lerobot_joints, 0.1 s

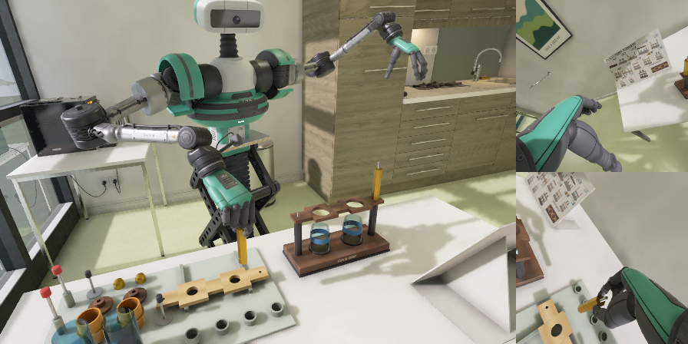R joints 39 75 -43 114 58 -57 30, 490 -309 953, -1 0 -100, 99 15 -1, 7, tips 15 32 124, 16 63 125, 6 45 63, -10 43 56, -22 42 51. L joints 88 98 -56 103 93 -81 6, 410 489 1205, 0 0 -100, -100 1 0, 96, tips 15 12 123, 21 -106 124, 4 -106 125, -13 -107 122, -28 -104 102. Torso joints 307. Base. Camera 952 -597 1309, -74 55 -38, 62 79 -5
{"right_j1.pos": 39.0, "right_j2.pos": 74.6, "right_j3.pos": -42.8, "right_j4.pos": 113.8, "right_j5.pos": 58.4, "right_j6.pos": -56.6, "right_j7.pos": 30.3, "right_grip.pos": 7, "right_thumb_x.pos": 15.3, "right_thumb_y.pos": 31.8, "right_thumb_z.pos": 124.1, "right_index_x.pos": 16.2, "right_index_y.pos": 62.7, "right_index_z.pos": 125.4, "right_middle_x.pos": 6.5, "right_middle_y.pos": 45.3, "right_middle_z.pos": 62.8, "right_ring_x.pos": -9.6, "right_ring_y.pos": 43.0, "right_ring_z.pos": 55.7, "right_little_x.pos": -21.8, "right_little_y.pos": 41.8, "right_little_z.pos": 50.5, "left_j1.pos": 88.1, "left_j2.pos": 97.5, "left_j3.pos": -55.9, "left_j4.pos": 103.0, "left_j5.pos": 93.4, "left_j6.pos": -81.0, "left_j7.pos": 6.3, "left_grip.pos": 100, "left_thumb_x.pos": 15.1, "left_thumb_y.pos": 12.0, "left_thumb_z.pos": 123.1, "left_index_x.pos": 21.1, "left_index_y.pos": -105.7, "left_index_z.pos": 124.2, "left_middle_x.pos": 4.0, "left_middle_y.pos": -106.2, "left_middle_z.pos": 125.3, "left_ring_x.pos": -12.5, "left_ring_y.pos": -106.9, "left_ring_z.pos": 121.6, "left_little_x.pos": -28.1, "left_little_y.pos": -104.4, "left_little_z.pos": 102.2, "t1.pos": 306.5, "forward.pos": 0.0, "left.pos": 0.0, "turn_left.pos": 0.0}

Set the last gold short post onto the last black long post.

{"right_j1.pos": 42.1, "right_j2.pos": 69.4, "right_j3.pos": -42.8, "right_j4.pos": 118.1, "right_j5.pos": 55.0, "right_j6.pos": -64.3, "right_j7.pos": 34.3, "right_grip.pos": 0, "right_thumb_x.pos": 17.3, "right_thumb_y.pos": 51.5, "right_thumb_z.pos": 117.2, "right_index_x.pos": 18.9, "right_index_y.pos": 42.7, "right_index_z.pos": 118.3, "right_middle_x.pos": 6.5, "right_middle_y.pos": 44.6, "right_middle_z.pos": 63.6, "right_ring_x.pos": -9.7, "right_ring_y.pos": 43.2, "right_ring_z.pos": 55.6, "right_little_x.pos": -21.5, "right_little_y.pos": 41.8, "right_little_z.pos": 50.5, "left_j1.pos": 88.1, "left_j2.pos": 97.6, "left_j3.pos": -56.0, "left_j4.pos": 103.0, "left_j5.pos": 93.5, "left_j6.pos": -81.0, "left_j7.pos": 6.3, "left_grip.pos": 100, "left_thumb_x.pos": 15.1, "left_thumb_y.pos": 12.0, "left_thumb_z.pos": 123.1, "left_index_x.pos": 21.1, "left_index_y.pos": -105.7, "left_index_z.pos": 124.2, "left_middle_x.pos": 4.0, "left_middle_y.pos": -106.2, "left_middle_z.pos": 125.3, "left_ring_x.pos": -12.5, "left_ring_y.pos": -106.9, "left_ring_z.pos": 121.6, "left_little_x.pos": -28.1, "left_little_y.pos": -104.4, "left_little_z.pos": 102.2, "t1.pos": 306.6, "forward.pos": 0.0, "left.pos": 0.0, "turn_left.pos": 0.0}
